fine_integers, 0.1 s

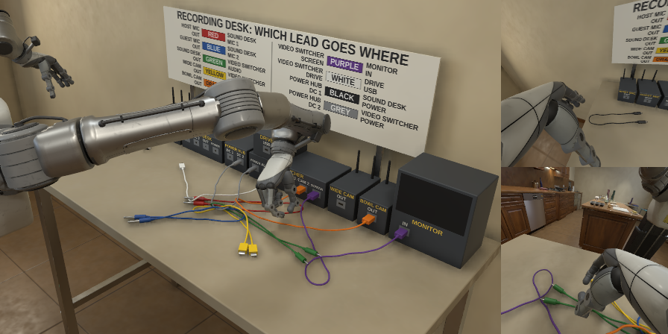R 588 -440 948, -3 -42 -91, -100 7 0, 7, tips 17 34 123, 19 67 123, 7 47 80, -11 43 71. L 501 438 1093, 27 -33 -91, -77 -64 0, 104, tips 9 10 133, 25 -112 135, 6 -113 135, -11 -113 131. Base. Camera -237 -1087 1609, 65 61 -45, 68 -73 0
58823,-44029,94776,19137,-20430,4181,662,1695,3422,12251,1878,6692,12330,683,4717,8033,-1062,4311,7110,50102,43783,109339,26243,-12335,5857,10370,877,991,13309,2488,-11245,13485,649,-11257,13531,-1137,-11322,13130,0,0,0

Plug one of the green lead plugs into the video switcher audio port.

57339,-47714,92599,17139,-21866,3866,664,1720,3419,12259,1875,6677,12322,680,4726,8052,-1064,4310,7119,50083,43713,109362,26246,-12333,5845,10370,877,991,13309,2492,-11245,13485,649,-11257,13531,-1139,-11322,13130,4,-3,-1
